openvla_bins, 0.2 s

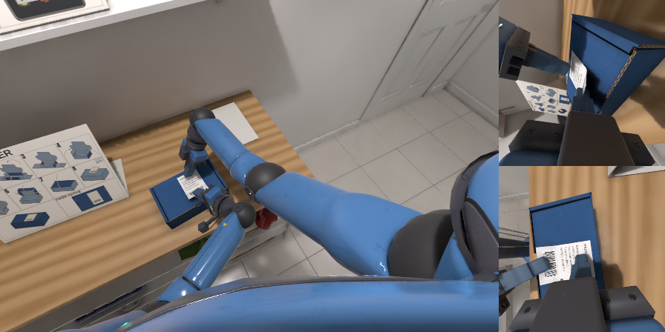R -218 25 872, -34 74 58, -57 -65 50, 0. L -176 93 841, -71 -20 68, 27 81 53, 0. Base. Camera 861, 0 -52 -85

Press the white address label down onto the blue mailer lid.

129 131 132 128 129 128 0 129 129 127 128 128 128 1 128 128 128
